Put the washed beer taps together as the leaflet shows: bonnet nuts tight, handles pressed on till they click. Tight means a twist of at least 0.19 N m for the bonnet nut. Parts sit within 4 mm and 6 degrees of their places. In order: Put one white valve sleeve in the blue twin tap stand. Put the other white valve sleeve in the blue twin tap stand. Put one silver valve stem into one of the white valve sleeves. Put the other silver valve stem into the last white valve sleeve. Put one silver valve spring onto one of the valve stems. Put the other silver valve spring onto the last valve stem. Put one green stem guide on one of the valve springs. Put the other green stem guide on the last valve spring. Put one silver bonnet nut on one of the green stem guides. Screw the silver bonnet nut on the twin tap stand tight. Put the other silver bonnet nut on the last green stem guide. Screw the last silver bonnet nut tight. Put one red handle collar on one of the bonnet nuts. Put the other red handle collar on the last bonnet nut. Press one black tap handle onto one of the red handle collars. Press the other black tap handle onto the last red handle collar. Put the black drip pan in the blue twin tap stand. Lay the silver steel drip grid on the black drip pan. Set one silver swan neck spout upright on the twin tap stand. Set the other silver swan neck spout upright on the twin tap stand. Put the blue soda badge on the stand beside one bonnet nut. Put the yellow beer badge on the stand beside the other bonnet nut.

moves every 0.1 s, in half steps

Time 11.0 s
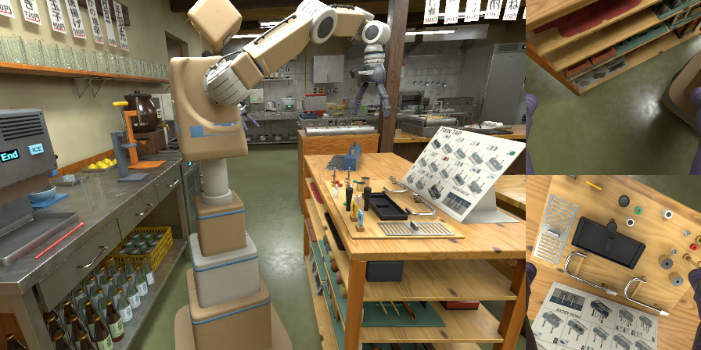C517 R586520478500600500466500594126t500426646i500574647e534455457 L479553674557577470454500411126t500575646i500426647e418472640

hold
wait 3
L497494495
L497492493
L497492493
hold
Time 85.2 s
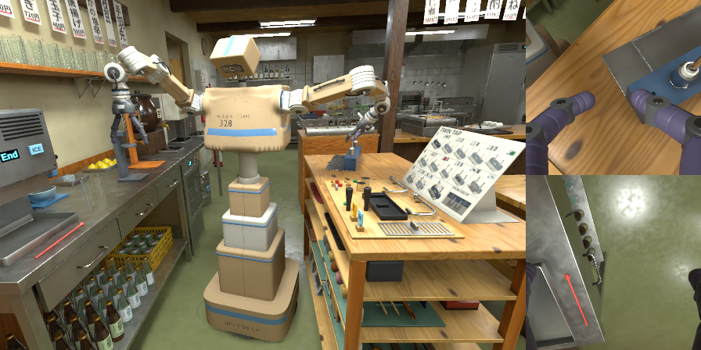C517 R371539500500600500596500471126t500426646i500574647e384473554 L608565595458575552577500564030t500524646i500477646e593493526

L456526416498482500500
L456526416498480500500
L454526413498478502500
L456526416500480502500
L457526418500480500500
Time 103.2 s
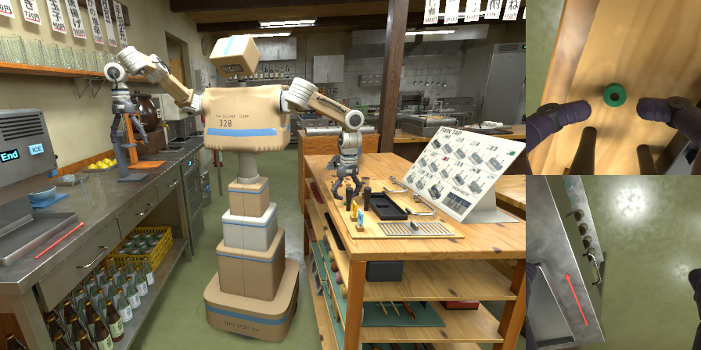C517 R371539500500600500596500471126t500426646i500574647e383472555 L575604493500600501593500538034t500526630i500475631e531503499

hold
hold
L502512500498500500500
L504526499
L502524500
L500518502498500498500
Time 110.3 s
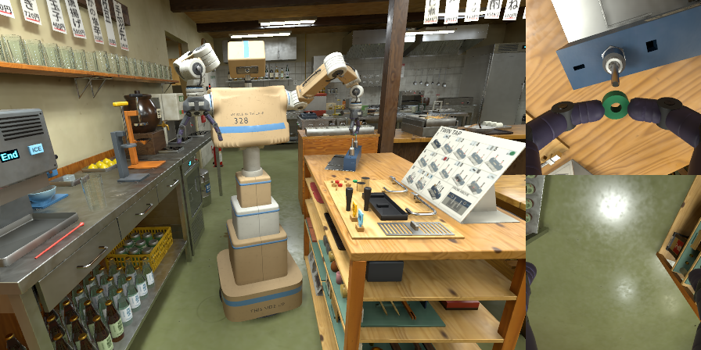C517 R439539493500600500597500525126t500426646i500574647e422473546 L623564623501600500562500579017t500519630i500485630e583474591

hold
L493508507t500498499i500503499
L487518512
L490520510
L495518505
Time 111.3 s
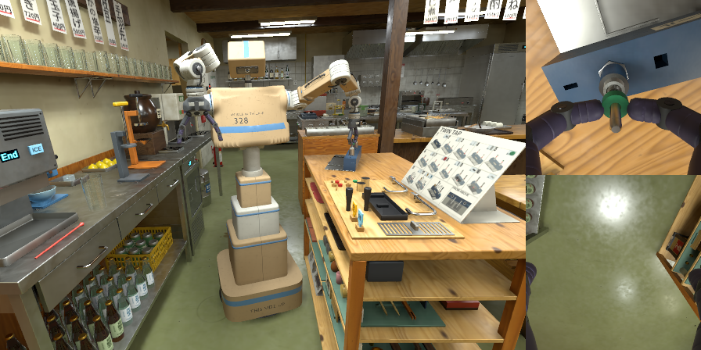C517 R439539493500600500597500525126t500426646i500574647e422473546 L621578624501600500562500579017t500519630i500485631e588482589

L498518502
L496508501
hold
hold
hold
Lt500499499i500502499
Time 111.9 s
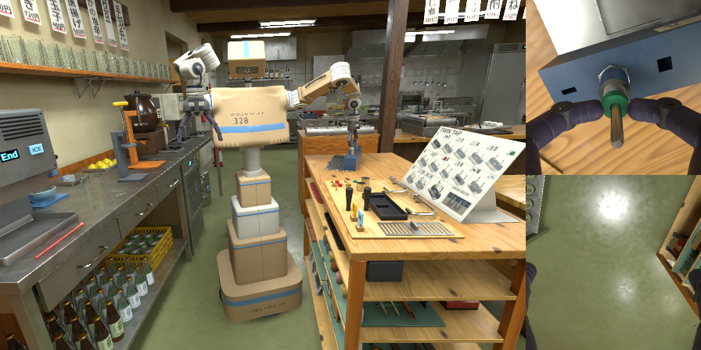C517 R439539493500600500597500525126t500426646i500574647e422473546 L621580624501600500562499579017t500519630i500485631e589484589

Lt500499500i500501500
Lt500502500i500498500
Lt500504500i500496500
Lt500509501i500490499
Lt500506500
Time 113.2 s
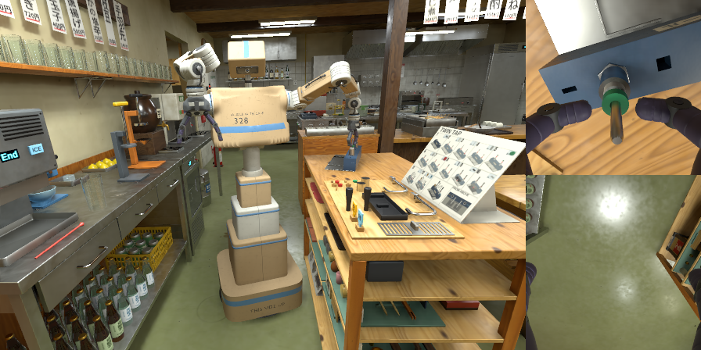C517 R439539493500600500597500525126t500426646i500574647e422473546 L621578624501600500562499579033t500525630i500476631e588483589

L495418495
L493412484
L485442450
L478488418500496502500
L476520407500494502500
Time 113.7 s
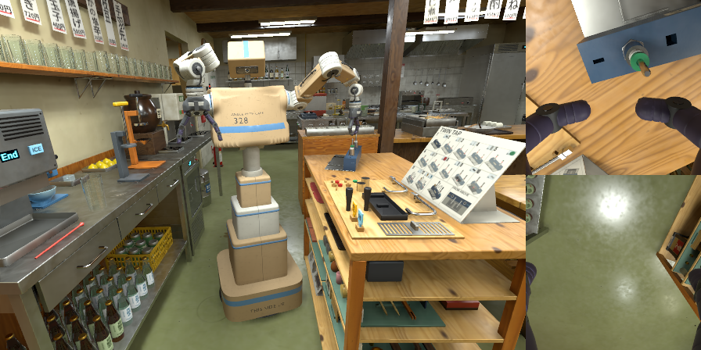C517 R439539493500600500597500525126t500426646i500574647e422473546 L619563613501600500561499580034t500525630i500475631e575474586

L474538405500494500500
L473546409500492500500e458530465
L475548411498492500500
L476548414496492499500
L475550411498490500500
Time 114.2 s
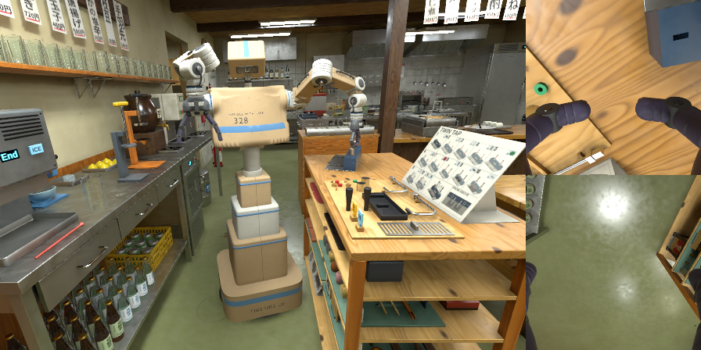C517 R439539493500600500597500525126t500426646i500574647e421472546 L612576588501600501555499584034t500525630i500475631e564483576

L477552412498490500500
L478552414498492500500
L478556416498494502500
L479560422496496499500
L483558440496496499500
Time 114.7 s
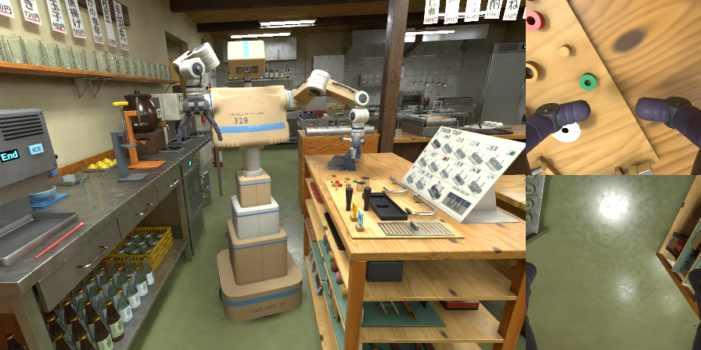C517 R439539492500600500597500525126t500426646i500574647e421472546 L606592563500600501548499588034t500525630i500475631e560494571

L490552459
L496542479
L499528496
L500514502
hold
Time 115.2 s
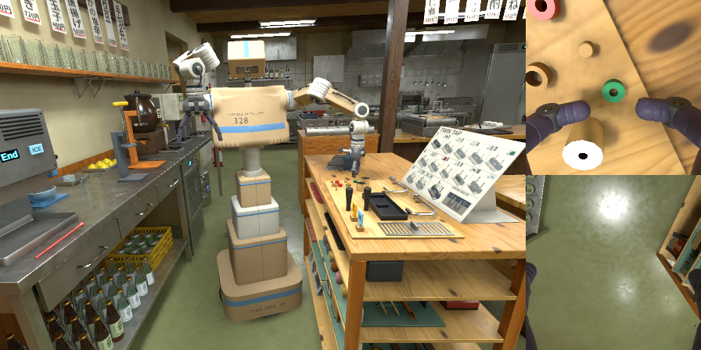C517 R439539492500600500597500525126t500426646i500574647e421472546 L605602557500600500547500588034t500525630i500475631e561502570

hold
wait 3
L501496504
hold
hold
hold
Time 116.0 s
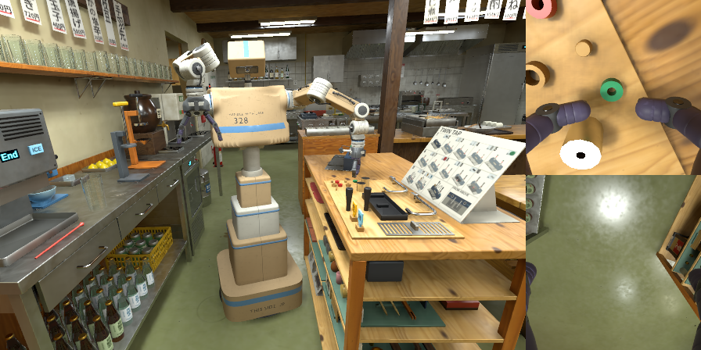C517 R439539492500600500597500525126t500426646i500574647e421472546 L605602558500600500547500588034t500525630i500475631e561502570

L496510499
L496522497
L498524500
L498522502
L499516504500500498500
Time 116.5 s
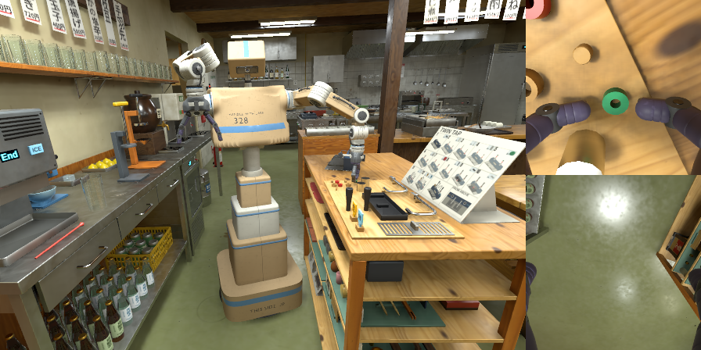C517 R439539492500600500597500525126t500426646i500574647e421472546 L605608557500600500547500588034t500525630i500475631e562506569

L499510504
L498504502
hold
hold
Lt500495500i500505500
hold
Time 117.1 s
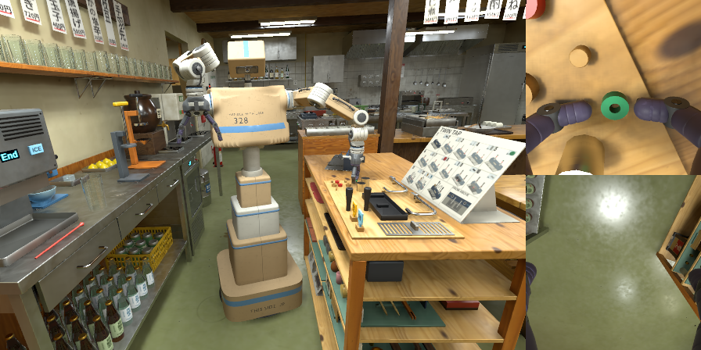C517 R439539492500600500597500525126t500426646i500574647e421472546 L605610557500600500547500588029t500523630i500477631e562507569

Li500505500
Lt500498500i500505500
Lt500498500i500505500
Lt500498500i500505500
Lt500497500i500505500
Lt500500499i500501499
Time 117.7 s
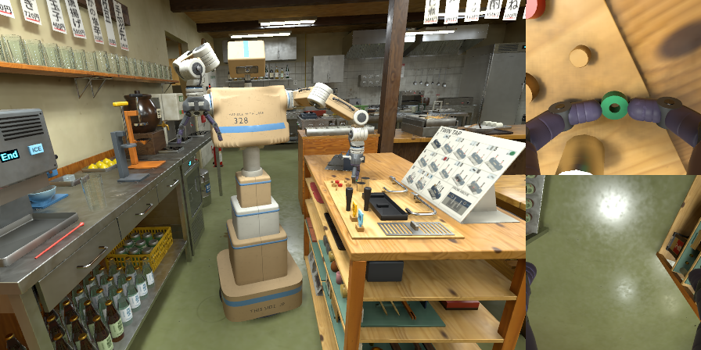C517 R439539492500600500597500525126t500426646i500574647e421472546 L605610557501600500547500588018t500519631i500484631e562507569

Lt500499498i500504498
Lt500498498i500504497
Lt500496499i500505498
hold
hold
L497494504
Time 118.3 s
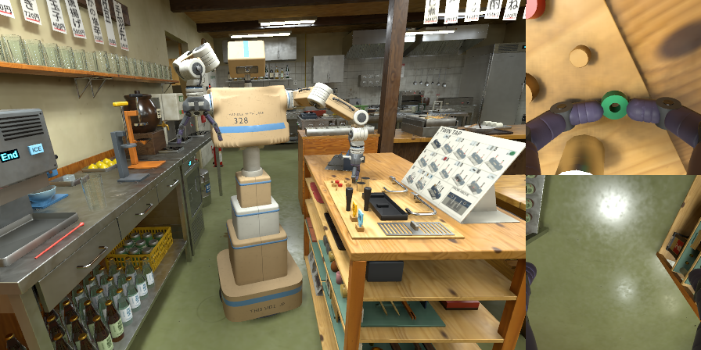C517 R439539492500600500597500525126t500426646i500574647e421472546 L605610557501600500547500588017t500518630i500485630e562507569

L498490502t500499499i500503499
L500478502
L499464504
L500436510t500498499
L505412517
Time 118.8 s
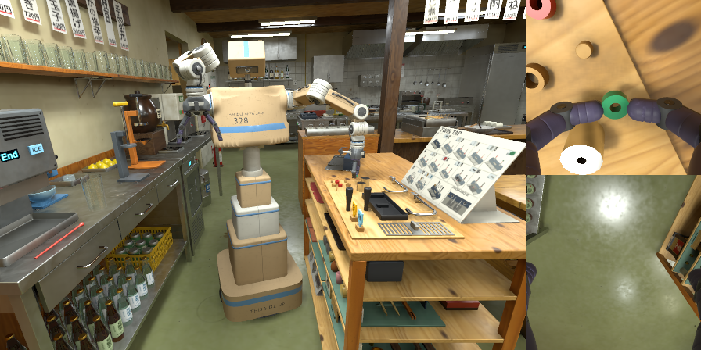C517 R439539492500600500597500525126t500426646i500574647e421472546 L605601558501600500547500588018t500519630i500485630e560501570

L508406532
L513410547
L520420563t500497499
L526434576i500504499
L529446587
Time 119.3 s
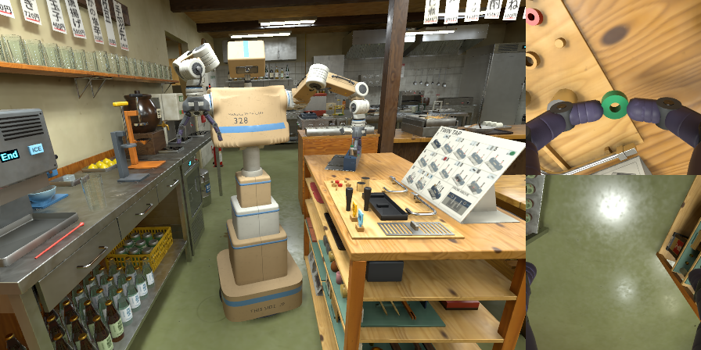C517 R439539493500600500597500525126t500426646i500574647e421472546 L610579572501600499547500588017t500518630i500485630e560486574

L531460592t500497499i500505498
L531466598i500506498
L531470600t500496499
L532472596e549480530
L533472598
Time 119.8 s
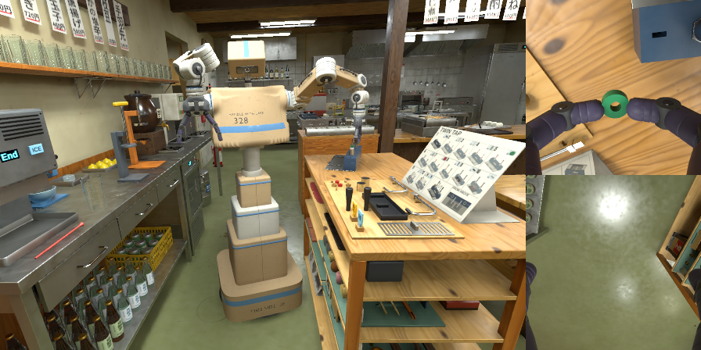C517 R439539493500600500597500525126t500426646i500574647e422473546 L619570597501600499548500588016t500518630i500485631e571479581

L531472598
L530472596
L531472598
L531472598
L530472594
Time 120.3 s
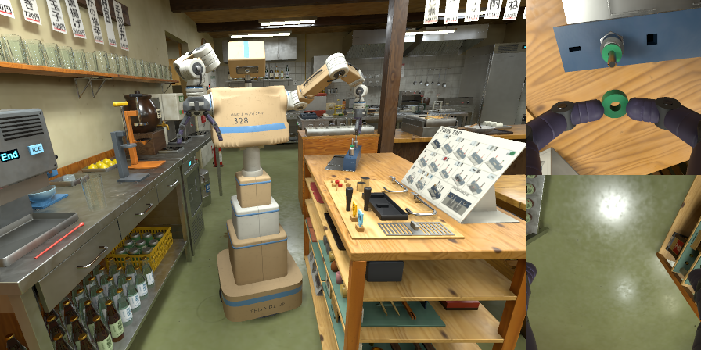C517 R439539493500600500597500525126t500426646i500574647e422473546 L628563624500600499548500588016t500518630i500485631e587474594

L530470596
L530472596
L530472596
L532474596
L531478598
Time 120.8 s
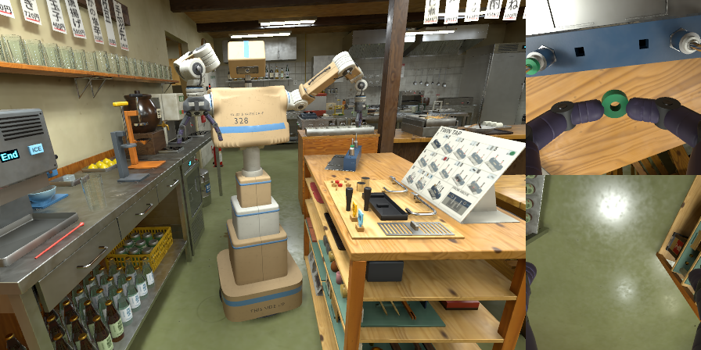C517 R439539493500600500597500525126t500426646i500574647e422473546 L637556650500600500548500588016t500518630i500485631e600471614

L531488598
L529502591
L522522572
L513536547
L506536524
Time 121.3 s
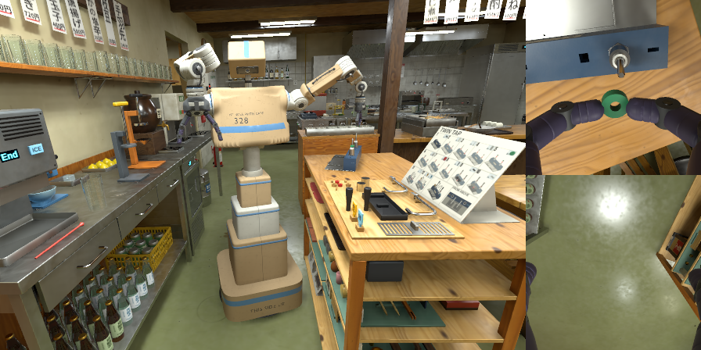C517 R439539493500600500597500525126t500426646i500574647e422473546 L644560672500600500548500588016t500518630i500485631e608475633

L501526506
L498512502
hold
hold
hold
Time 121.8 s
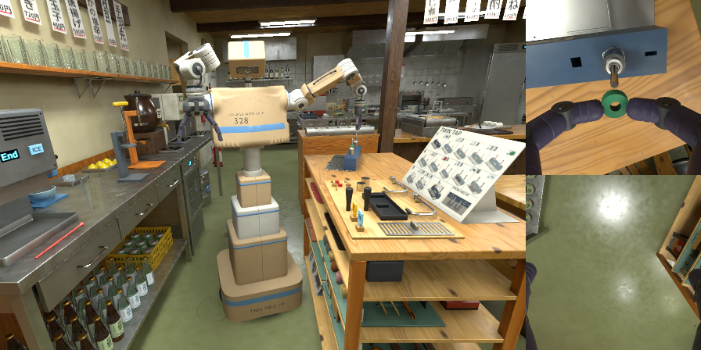C517 R439539493500600500597500525126t500426646i500574647e422473546 L645564672501600500548500588016t500518630i500485631e609477634

L493510503
L489520506
L491520506
L495518503
L498524502
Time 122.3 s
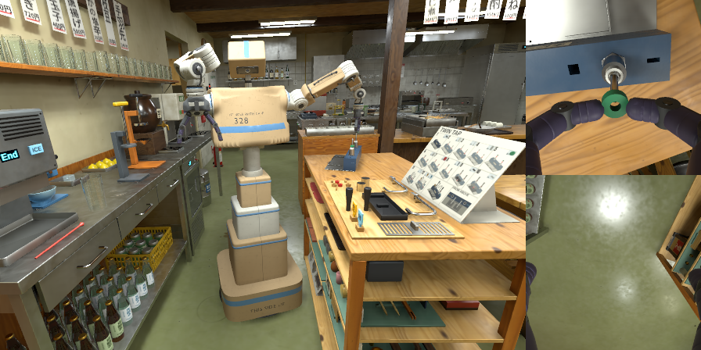C517 R439539493500600500597500525126t500426646i500574647e422473546 L643569673501600500548500588016t500518630i500485631e611480633

L498530502
L498534502
L498536502
L498528502
L498518502
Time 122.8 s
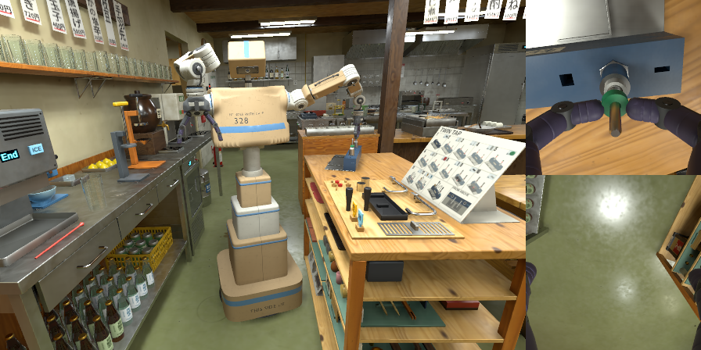C517 R439539493500600500597500525126t500426646i500574647e422473546 L643579673500600500547500588016t500518630i500485631e613485634

L498508502
hold
hold
hold
Lt500498499i500503499
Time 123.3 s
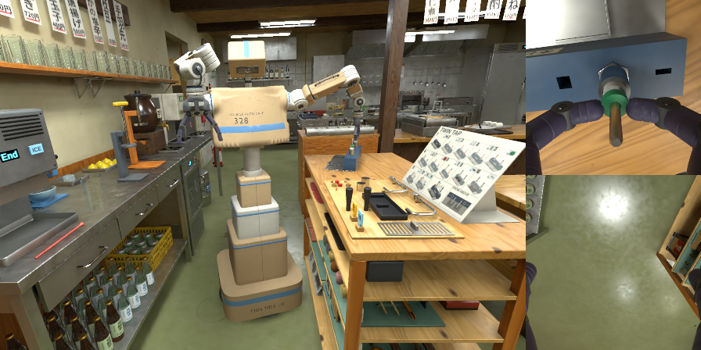C517 R439539493500600500597500525126t500426646i500574647e422473546 L643580673501600500547500588016t500518630i500485631e614485634

Lt500501500i500501500
Lt500502500i500498500
Lt500504500i500496500
Lt500508501i500491500
Lt500506500
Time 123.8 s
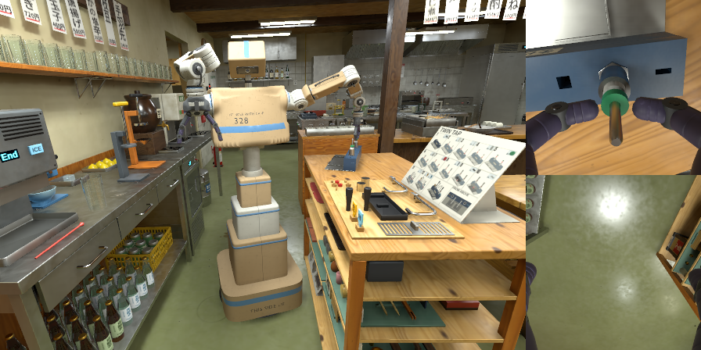C517 R439539493500600500597500525126t500426646i500574647e422473546 L644580673501600500547500588029t500525631i500479631e614485634

Lt500502499
Li500498499
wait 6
L496496501
hold
hold
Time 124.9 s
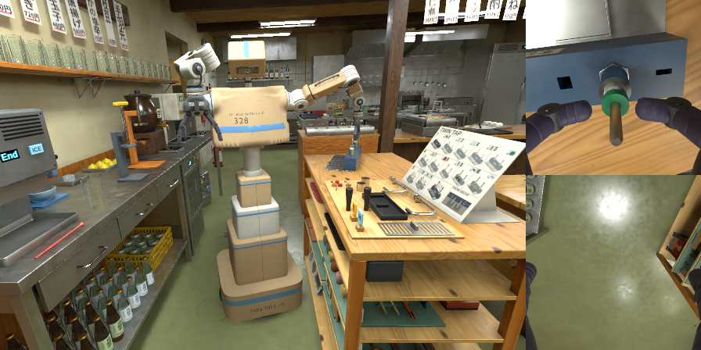C517 R439539493500600500597500525126t500426646i500574647e422473546 L643580673501600500547500588033t500525630i500476630e613485634

L498498502
hold
L498494502
L498478502
L496460501
L496440501
L498428502500498500500
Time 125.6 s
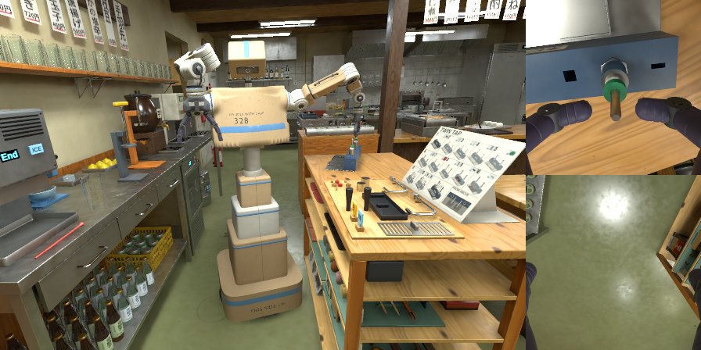C517 R439539493500600500597500525126t500426646i500574647e422473546 L643572673501600500547499588033t500525630i500476630e612481633

L498436502
L498450502
L498474502
hold
hold
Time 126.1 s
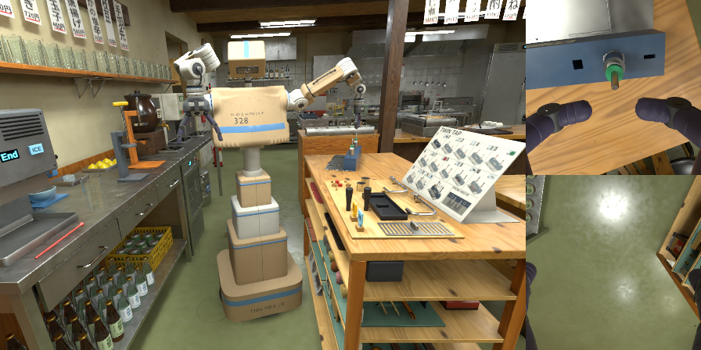C517 R439539493500600500597500525126t500426646i500574647e422473546 L643562673501600500547499588033t500525630i500476630e609476633

hold
Li500500501
Lt500505506i500494506
Lt500516513i500479515
Lt500538517i500462516
Lt500537511i500459509
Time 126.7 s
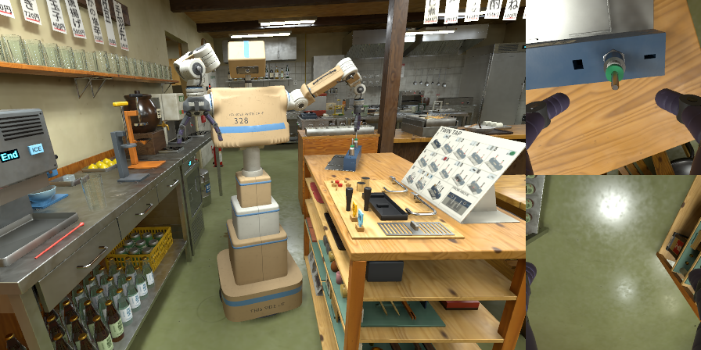C517 R439539493500600500597500525126t500426646i500574647e422473546 L643562673501600500547499588090t500553647i500446647e609476633

Lt500531502
Li500487499
Li500496499
hold
L498492500t500495500i500506500
L495474493t500488500i500512500
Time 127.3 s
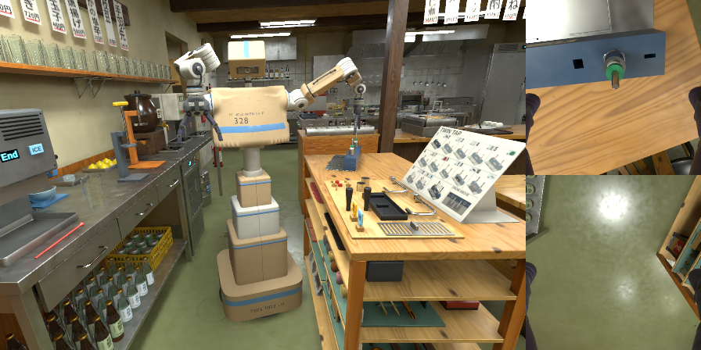C517 R439539493500600500597500525126t500426646i500574647e422473546 L643561673501600500547499588124t500571647i500430647e609476633

L489458482500502500500i500511500
L481458451t500491499i500510499
L475470422500504500500t500493499i500510499e463472431
L470490406500506500500t500494500i500511500e458476424
L468504404500508502500t500494500i500512500e460488423
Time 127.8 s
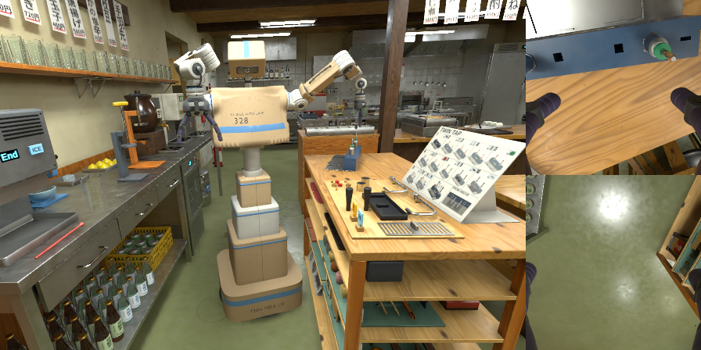C517 R439539493500600500597500525126t500426646i500574647e422473545 L638555654501600501550499586092t500557646i500448647e600469619

L470514404500510502500t500493500i500513500
L471518409498510500500t500493500i500512500
L470520406498510500500t500492500i500512500
L470520406500510502500t500492500i500505500
L470520404500512502500t500492500i500505500
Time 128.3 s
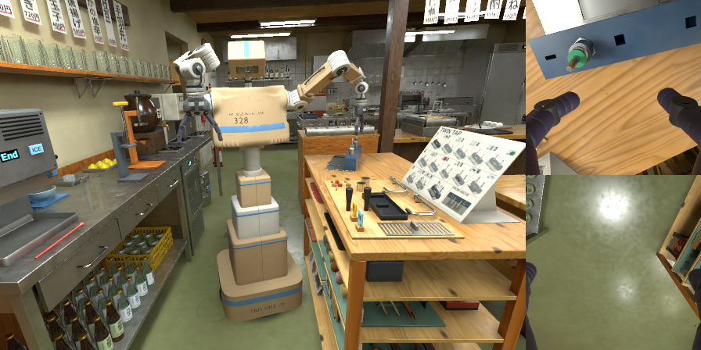C517 R439539493500600500597500525126t500426646i500574647e422473546 L631561627501600501558499581065t500545646i500463647e589471599

L470520406498512500500t500492500
L470520406498512500500t500499500i500501500
L469518408498512500500t500497499i500507499
L470518406498514500500t500495500i500501500
L470520404500514500500t500497500i500504500
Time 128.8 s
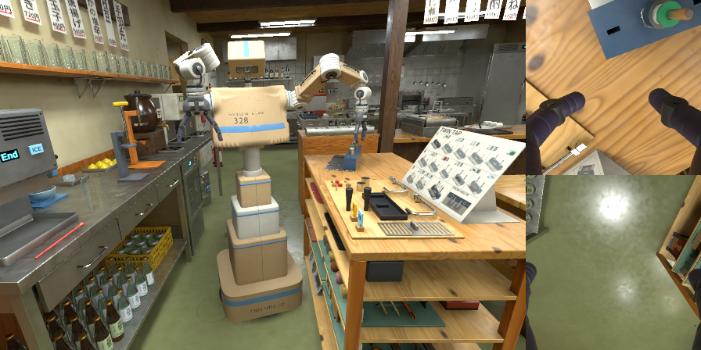C517 R439539493500600500597500525126t500426646i500574647e422473546 L623567600501600501568499573053t500537646i500468646e576476585

L470520404500512500500t500494500i500507499
L471520409498512502500t500498500i500498500
L470520406498514502500t500499500
L470520404498514500500
L471520409498512500500
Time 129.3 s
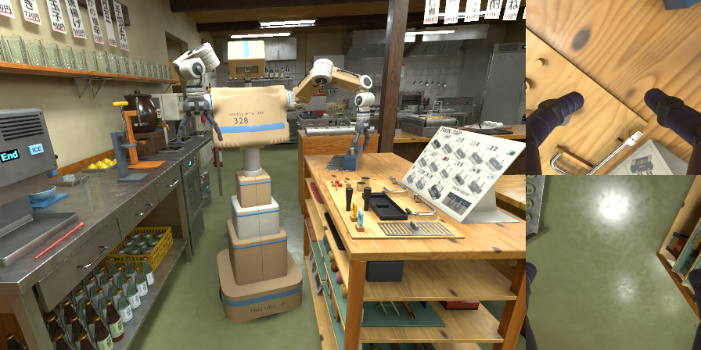C517 R439539493500600500597500525126t500426646i500574647e421472546 L615574574500600501576499564052t500535646i500467646e565482577

L472520407498512500500
L471518409498510500500
L472520407496510499500
L472522407498510500500
L473522409498508500500
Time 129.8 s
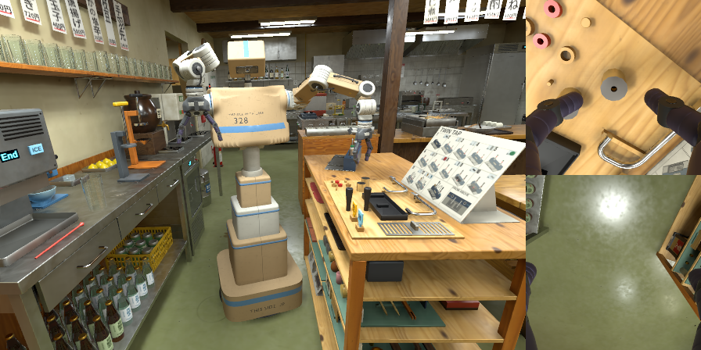C517 R439539492500600500597500525126t500426646i500574647e421472546 L608580547500600502582499557052t500535646i500466646e563488574

L473530409498506500500
L474536415498506500500
L481538433496504499500
L488540457
L496534481
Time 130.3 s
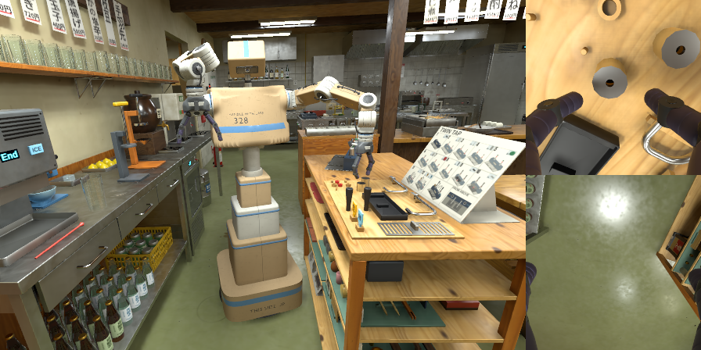C517 R439539492500600500597500525126t500426646i500574647e421472546 L603591529500600501584499554052t500535646i500466646e571501573

L498526498
L497512504
L499502504
hold
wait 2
L497496505500502500500
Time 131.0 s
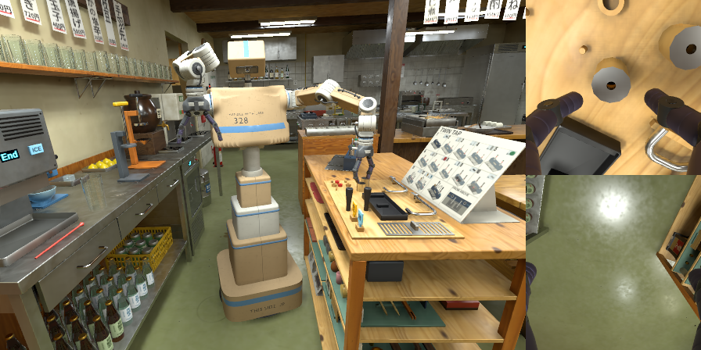C517 R439539492500600500597500525126t500426646i500574647e421472546 L603594528500600500584499554052t500535646i500466646e572504572

L495502505
L493516507
L493524507
L495524507500502500500
L496518507
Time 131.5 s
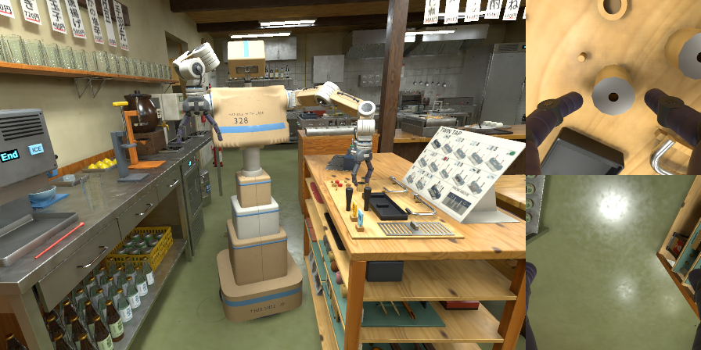C517 R439539492500600500597500525126t500426646i500574647e421472546 L602599528500600501585499553052t500535646i500466646e571507572

L497514505e510530500
L497508504
L497502505
L497498505498500502500
hold
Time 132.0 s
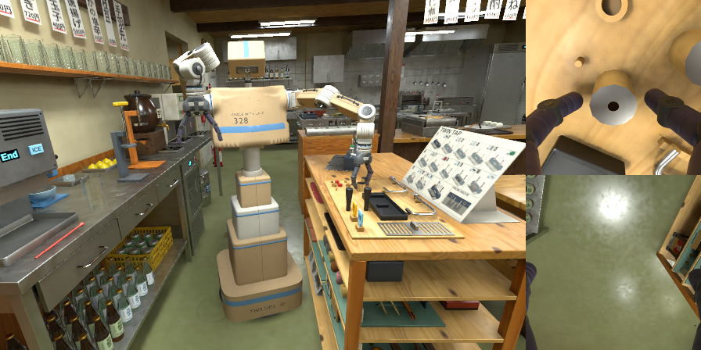C517 R439539492500600500597500525126t500426646i500574647e421472546 L602602529500600500585500552052t500535646i500466646e571510572

L497496505500500500500t500495500i500505500
hold
L497496504t500495500
Lt500495500i500505500
Lt500495500i500505500
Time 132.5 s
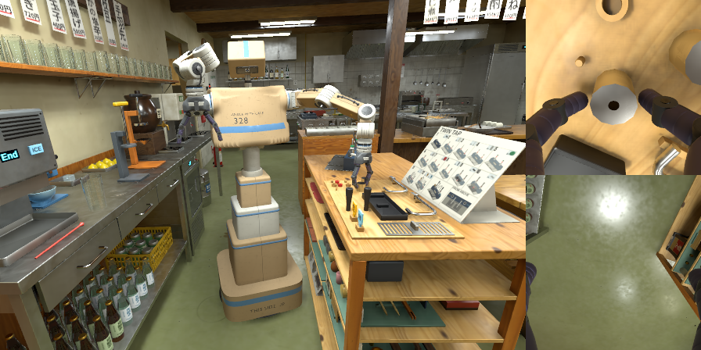C517 R439539492500600500597500525126t500426646i500574647e421472546 L602602529500600500585500552041t500529646i500471646e572510572

Lt500495500i500505500
Lt500495500i500505500
Lt500499500i500501500
Lt500490497i500515496
Lt500480492i500529488
Lt500473488i500538481
hold
Lt500473488i500538481
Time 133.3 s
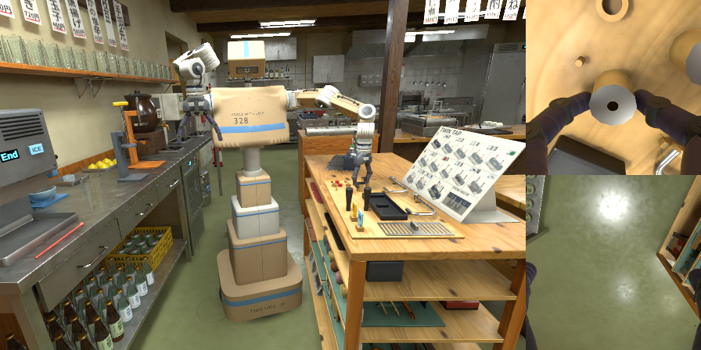C517 R439539492500600500597500525126t500426646i500574647e421472546 L602602529500600500585500552031t500523645i500476646e572510572

Lt500474489
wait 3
L497496505
L496496507
L496494507
hold
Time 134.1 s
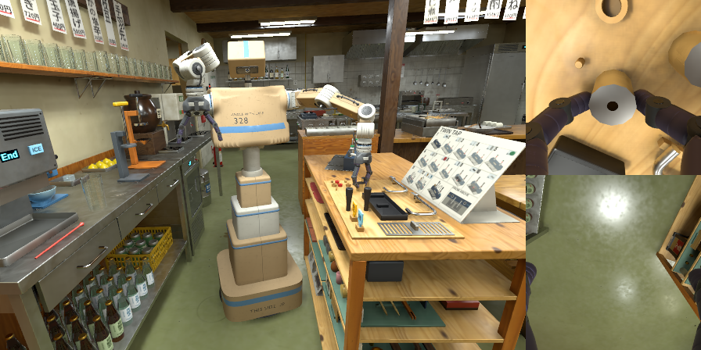C517 R439539492500600500597500525126t500426646i500574647e421472546 L602602529500600500585500552031t500523645i500476646e571510572

hold
hold
L498472508
L501448516500498500500
L504434540500490500500
L511430565500480500500
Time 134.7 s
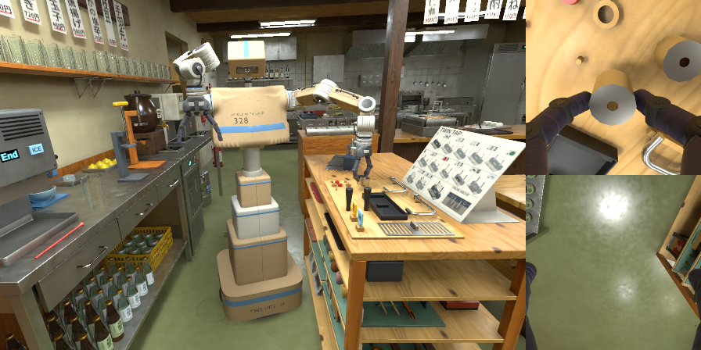C517 R439539492500600500597500525126t500426646i500574647e421472546 L603593533500600500583500555031t500523645i500476646e567502571

L516432585500470500500
L518442593502462500500
L520452594502454500500
L522454596502448500500
L521456598504444501500
